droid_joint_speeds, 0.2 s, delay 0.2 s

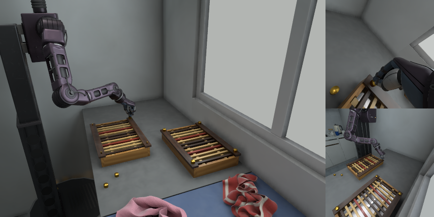R joints -8 34 -21 109 8 -54 35, 389 -204 86, 2 0 -100, 100 0 2, 0, tips 12 37 103, 20 40 105, 4 40 105, -9 35 48, -18 35 43. Torso joints 849. Base. Camera -52 -1330 614, 47 80 -38, 86 -51 -1

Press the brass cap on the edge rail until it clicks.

[-0.03, 0.06, 0.04, 0.20, 0.04, -0.15, 0.02, 1.00, -0.006, -0.036, 0.009, 0.007, 0.028, 0.005, 0.004, 0.031, 0.005, 0.000, 0.000, 0.000, 0.000, 0.000, 0.000, 0.000, 0.000, 0.000, 0.00]
